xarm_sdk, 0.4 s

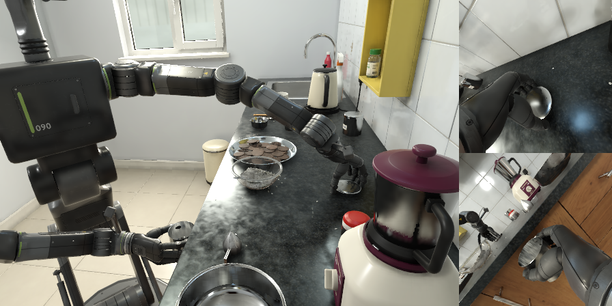R 343 199 855, 4 100 -9, 100 -4 0, 68, tips 15 6 124, 21 88 125, 4 89 125, -12 89 121, -28 89 109. L 546 658 926, 1 2 -100, -26 -96 -2, 82, tips 15 3 124, 22 -94 125, 4 -94 126, -13 -88 122, -28 -89 109. Camera 980 -40 1410, -76 50 -42, 57 82 -6
right.set_servo_cartesian([342.7, 199.5, 854.9, 179.7, -84.9, 88.3])
right.set_gripper_position(600)
right.move_thumb(15.4, 5.8, 124.4)
right.move_index(20.6, 88.0, 125.5)
right.move_middle(4.1, 89.1, 125.0)
right.move_ring(-12.3, 89.4, 121.5)
right.move_little(-27.9, 89.4, 109.1)
left.set_servo_cartesian([546.4, 657.6, 925.6, -178.6, -0.2, -15.4])
left.set_gripper_position(728)
left.move_thumb(14.7, 3.2, 124.2)
left.move_index(21.8, -94.0, 125.4)
left.move_middle(4.0, -94.1, 125.6)
left.move_ring(-13.0, -87.9, 121.7)
left.move_little(-28.0, -88.9, 108.7)

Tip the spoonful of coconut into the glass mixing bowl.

right.set_servo_cartesian([339.6, 194.9, 904.3, 178.7, -84.9, 89.3])
right.set_gripper_position(469)
right.move_thumb(16.4, 27.7, 122.5)
right.move_index(20.3, 76.0, 125.5)
right.move_middle(4.3, 83.0, 124.2)
right.move_ring(-12.1, 85.5, 121.5)
right.move_little(-27.9, 89.6, 109.5)
left.set_servo_cartesian([546.2, 655.7, 938.5, -178.6, -0.2, -15.4])
left.set_gripper_position(844)
left.move_thumb(14.8, 7.7, 124.2)
left.move_index(20.6, -102.2, 125.6)
left.move_middle(4.0, -102.1, 125.5)
left.move_ring(-12.9, -102.8, 121.5)
left.move_little(-27.5, -101.8, 103.5)
